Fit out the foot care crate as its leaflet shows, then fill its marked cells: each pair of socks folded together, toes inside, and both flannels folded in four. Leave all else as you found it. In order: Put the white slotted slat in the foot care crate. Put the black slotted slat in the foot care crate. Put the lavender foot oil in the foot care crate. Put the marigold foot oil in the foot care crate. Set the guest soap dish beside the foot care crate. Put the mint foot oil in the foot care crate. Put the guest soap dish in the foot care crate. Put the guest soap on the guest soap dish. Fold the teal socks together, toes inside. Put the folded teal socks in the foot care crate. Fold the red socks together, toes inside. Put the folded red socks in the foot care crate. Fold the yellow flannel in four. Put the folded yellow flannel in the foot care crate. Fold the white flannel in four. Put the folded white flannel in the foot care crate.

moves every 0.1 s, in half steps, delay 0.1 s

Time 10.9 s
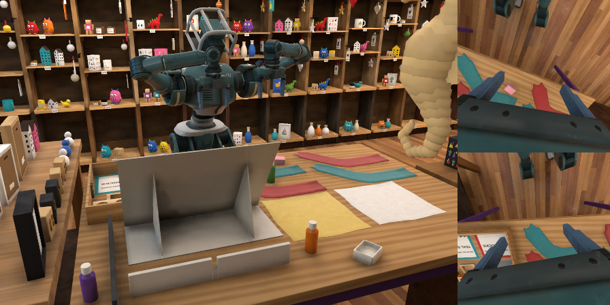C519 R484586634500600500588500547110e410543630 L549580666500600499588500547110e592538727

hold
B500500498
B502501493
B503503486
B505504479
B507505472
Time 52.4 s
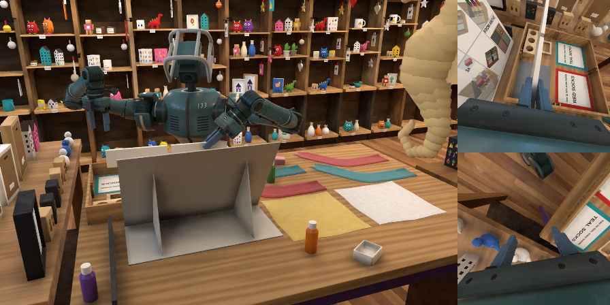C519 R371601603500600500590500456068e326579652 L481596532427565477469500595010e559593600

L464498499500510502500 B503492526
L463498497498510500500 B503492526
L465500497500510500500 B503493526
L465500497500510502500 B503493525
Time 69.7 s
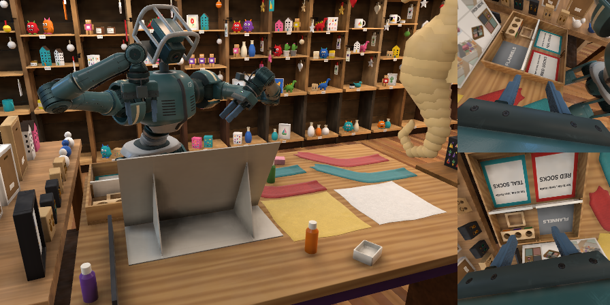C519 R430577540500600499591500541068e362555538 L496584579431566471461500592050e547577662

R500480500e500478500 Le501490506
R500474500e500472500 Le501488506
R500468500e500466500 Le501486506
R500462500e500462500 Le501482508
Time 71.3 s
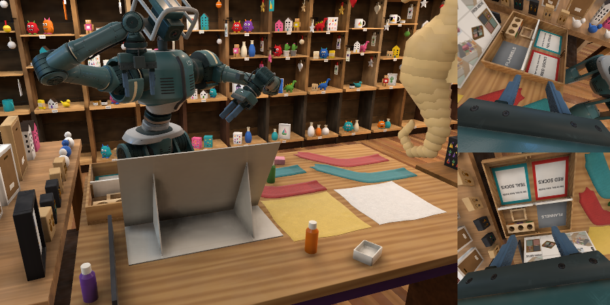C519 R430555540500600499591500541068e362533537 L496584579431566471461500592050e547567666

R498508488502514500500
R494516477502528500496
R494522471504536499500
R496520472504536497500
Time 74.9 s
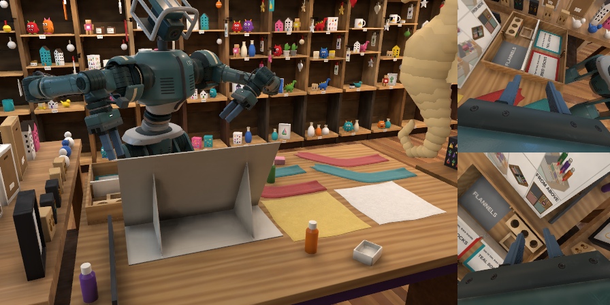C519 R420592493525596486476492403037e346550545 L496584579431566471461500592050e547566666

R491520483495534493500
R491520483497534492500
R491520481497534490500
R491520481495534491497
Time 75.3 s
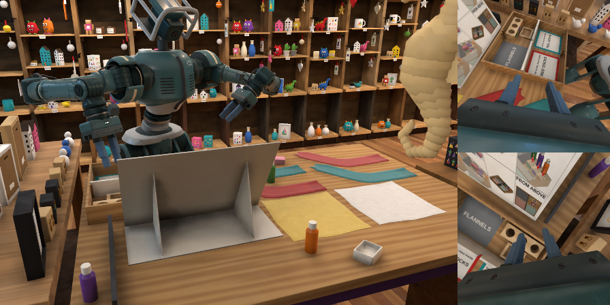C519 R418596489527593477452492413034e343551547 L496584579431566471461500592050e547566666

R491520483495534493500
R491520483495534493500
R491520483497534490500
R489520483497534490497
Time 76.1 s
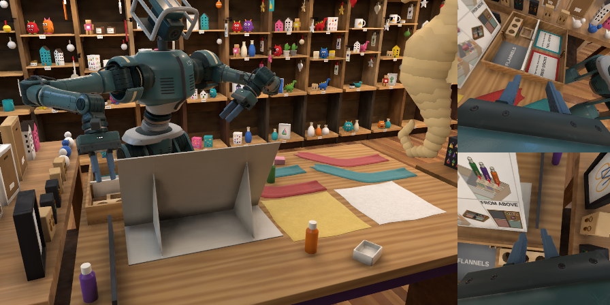C519 R415605482522588459416496446028e342553548 L496584579431566471461500592050e547566666

R504534475497520496500
R508538474497518496497
R508538473497518494500
R508538474497516494497
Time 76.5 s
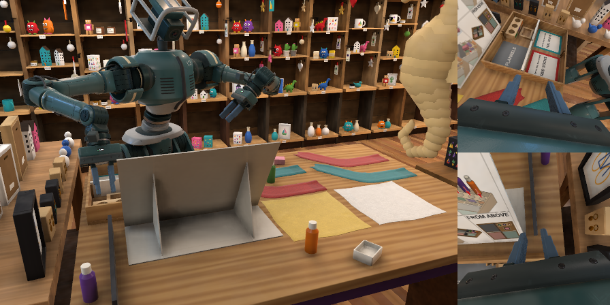C519 R417613476519587455409498458025e346552545 L496584579431566471461500592050e547566666

R508536474497516496500
R508534474497516496500e527492480 Le500502500
R506522485498510498500
hold
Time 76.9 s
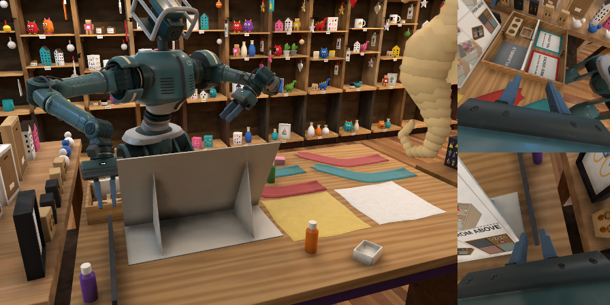C519 R418620472517586452406500467024e350551542 L497584579431566471461500592050e547567666

hold
hold
R500500498
R500504498
R501508496
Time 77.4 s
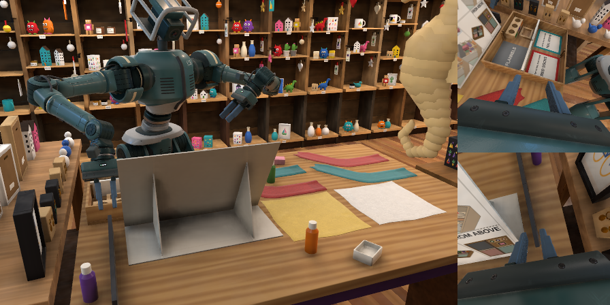C519 R418620472517586451405500467024e351551541 L496584579431566471461500592050e547567666

R503510495
R503510495
R501512496
R501512496
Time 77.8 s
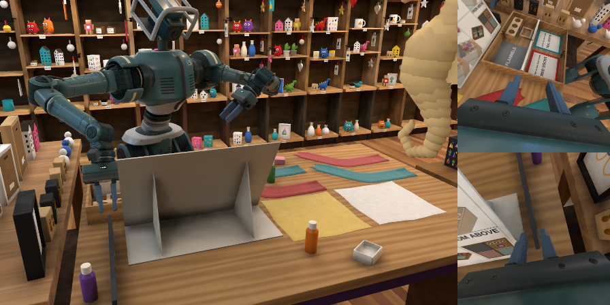C519 R419622471517586451406500467024e352551540 L496584579431566471461500592050e547567666

R501510496
R501510494
R501510494
R503510495
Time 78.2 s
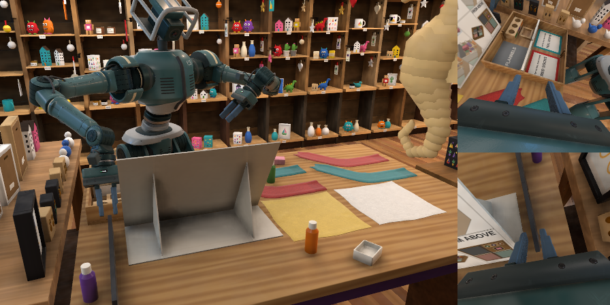C519 R419624470517586451405500467024e354551539 L496584579431566471461500592050e547567666

R503510495
R501512496
R501512496
R501510496
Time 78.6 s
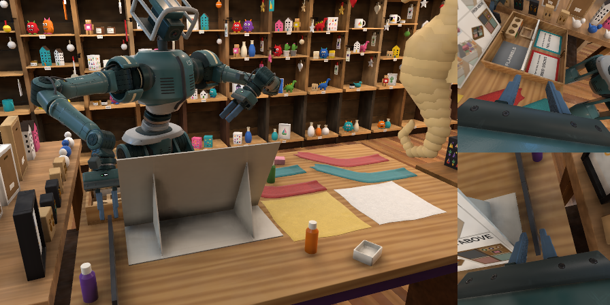C519 R419627469517586452406500467024e355551538 L496584579431566471461500592050e547567666

R501508496
R501510496
R503510495
R503510495
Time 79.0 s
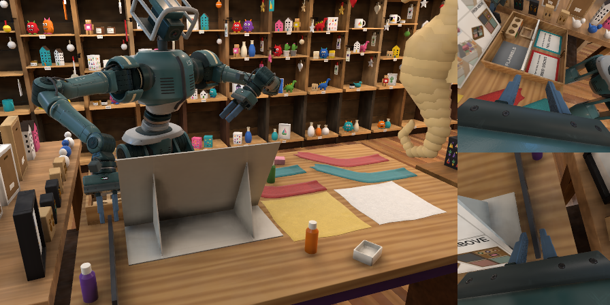C519 R420629468517586452406500467024e357552537 L496584579431566471461500592050e547567666

R501510494
R501510494
R501510496
R501512496
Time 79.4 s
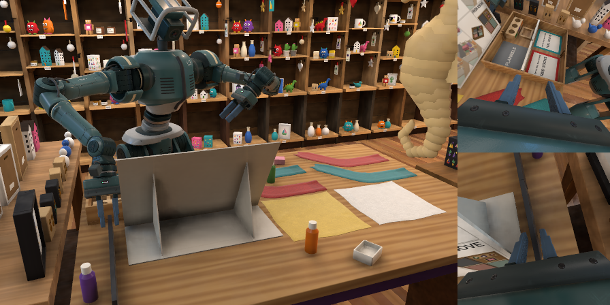C519 R420631467517586452406500467024e358552537 L496584579431566471461500592050e547567666

R501512496
R501508496
R502504498
hold
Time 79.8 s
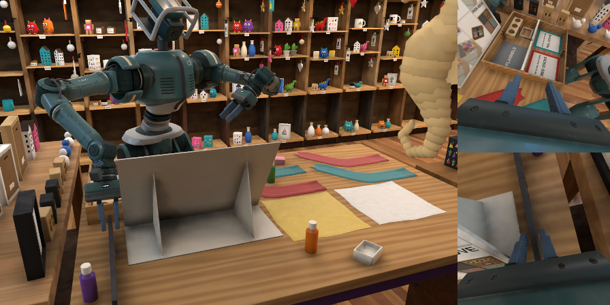C519 R420633466517586452405500467024e360552536 L496584579431566471461500592050e547567666

hold
R500500500500500500476
hold
hold
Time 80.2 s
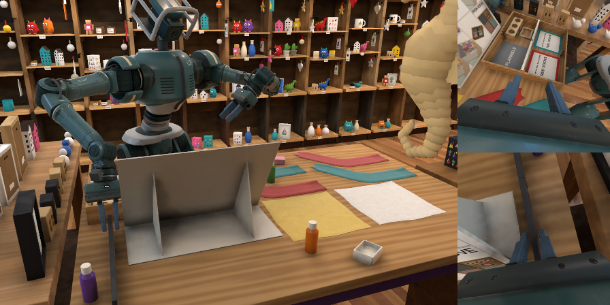C519 R421633466517586452406500467013e360552536 L496584579431566471461500592050e547567666

hold
hold
hold
R498490502
R496482503
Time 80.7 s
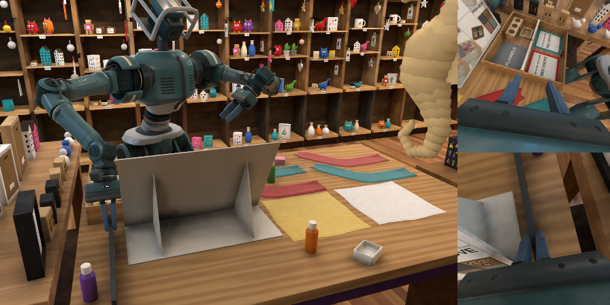C519 R421633466517586452406500467009e360552536 L496584579431566471461500592050e547567666

R498476500
R498478500
R496478501
R496478503
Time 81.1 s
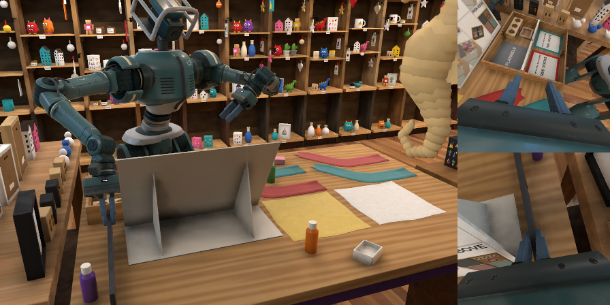C519 R420628466517586452406500467009e357552537 L496584579431566471461500592050e547567666

R498476502
R498478500
R498486500
hold
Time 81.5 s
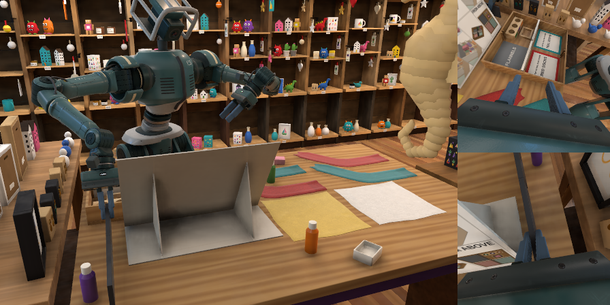C519 R419624466517586452405500467009e356551538 L496584579431566471461500592050e547567666

R500500500498500498500
hold
R500500500
R500494502
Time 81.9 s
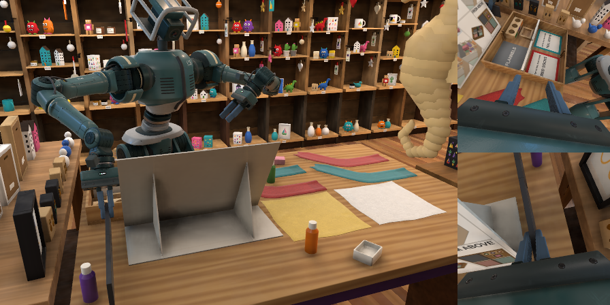C519 R419624467517586451405500467009e355551538 L496584579431566471461500592050e547567666

R495462507
R490428512
R486410514
R486410516
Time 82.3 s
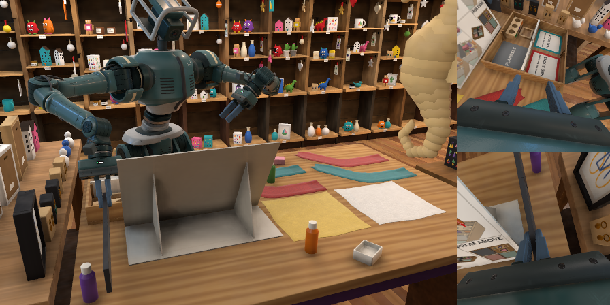C519 R417612469517586451405500467009e350551542 L496584579431566471461500592050e547567666

R488410516500500500500
R488408516
R490408516
R490410518
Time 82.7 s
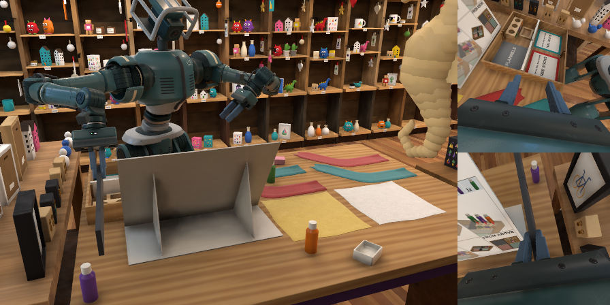C519 R415592472517586451405500468009e346550545 L496584579431566471461500592050e547567666

R493412519500498500500
R493410521500496500500
R495410521
R497412523498496500500
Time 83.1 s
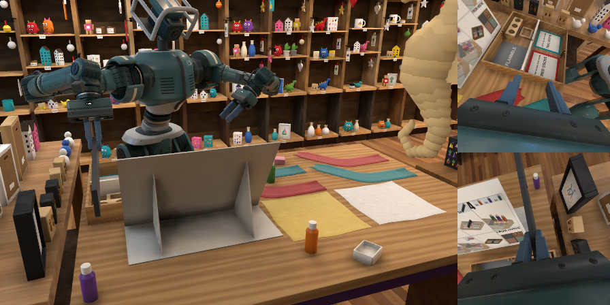C519 R413573476517586452406500466009e345549545 L496584579431566471461500592050e547567666

R499420522498494500500
R501432520500492498500
R505456518500482498500
R510476515498472500500
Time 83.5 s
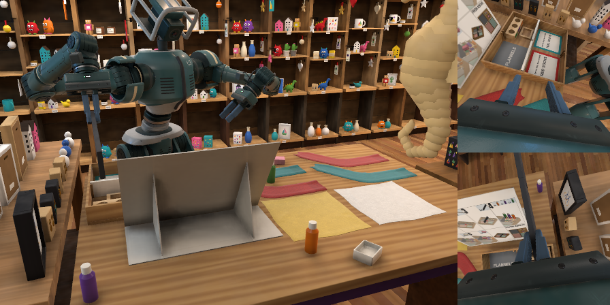C519 R413559481521586453409500459009e347547544 L496584579431566471461500592050e547567666

R512490514498466500500
R512494514500466498500
R512498514500466498500
R512498514500466500500
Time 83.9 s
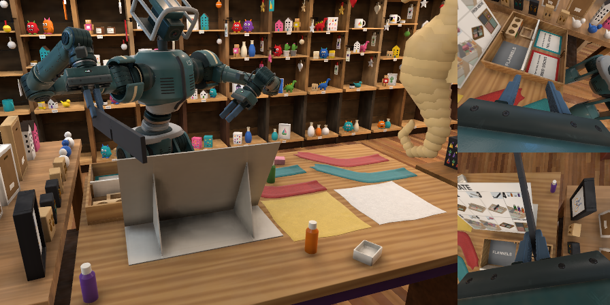C519 R416558484532586460422500437009e345548545 L496584579431566471461500592050e547567666

R513498516498466500500
R513498516498466498500
R513500516500466498500
R513500516500466498500
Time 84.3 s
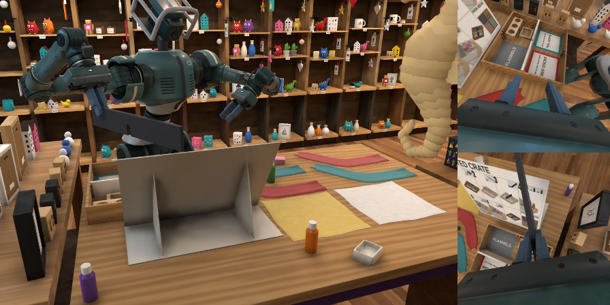C519 R418558487541586469440500420009e345548546 L496584579431566471461500592050e547567666

R513498516500466500500
R513500516500466500500
R511506517500466498500
R509514517498466498500
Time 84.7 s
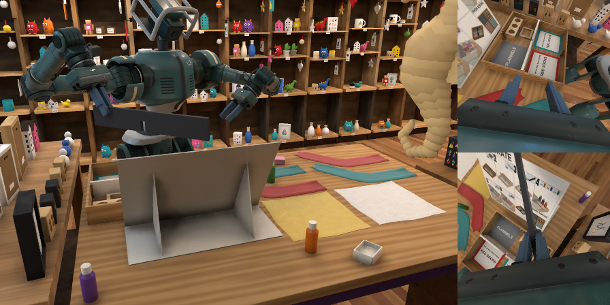C519 R421559491548586481463500407009e346548545 L497584579431566471461500592050e547567666

R509520517498466498500
R509526517500466498500
R509530517500466500500
R506528515500468500500
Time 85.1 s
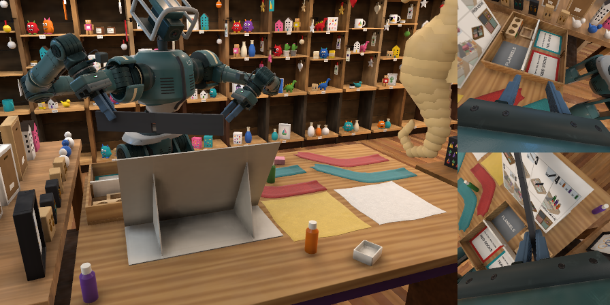C519 R423564494551586493487500401009e345549545 L496584579431566471461500592050e547567666

R504518512500480498500
hold
hold
hold
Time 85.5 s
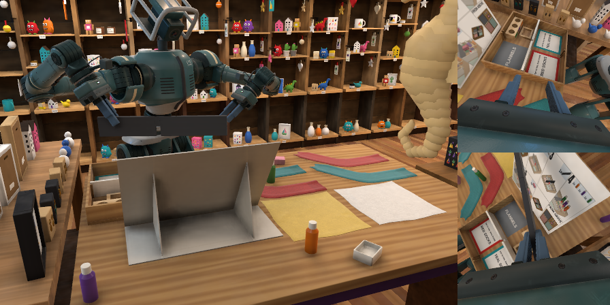C519 R423567496552585498496500400009e345549545 L496584579431566471461500592050e547567666

R503510506500486500500
R506524513500472500500
R509532517500466500500
R507530519500466498500
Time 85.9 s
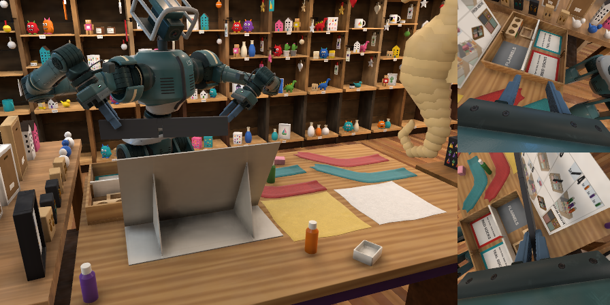C519 R424571498551586506513500401009e346549545 L496584579431566471461500592050e547567666

R507530519500466498500
R505530518500466500500
R504530516500466500500
R507530517500466498500
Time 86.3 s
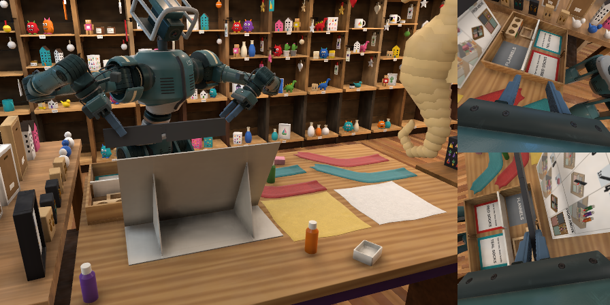C519 R425577502548586519538500407009e348549543 L496584579431566471461500592050e547567666

R509530517500466498500
R508528515500466500500
R508528515500466500500
R510526515500466500500
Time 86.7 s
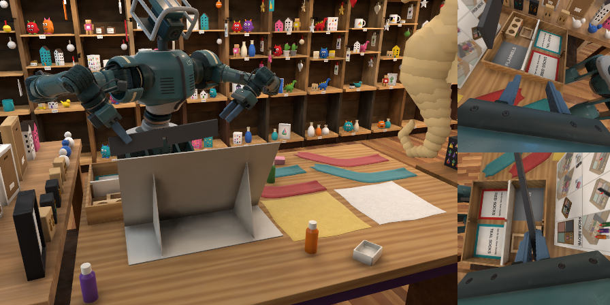C519 R427584505541586531560500420009e351549541 L496584579431566471461500592050e547567666

R510526515500466500500
R510526515500466498500
R508528515502466498500
R508526515502466500500
